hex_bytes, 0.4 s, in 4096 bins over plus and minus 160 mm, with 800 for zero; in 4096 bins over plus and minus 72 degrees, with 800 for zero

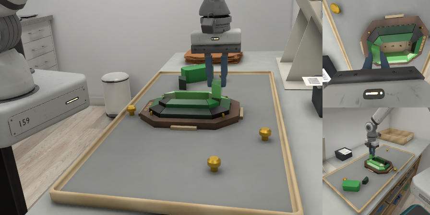R 118 240 786, 0 100 0, -97 0 24, 21. Camera 340, -2 35 93, 100 7 0

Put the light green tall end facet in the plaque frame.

800832905800800800FFF
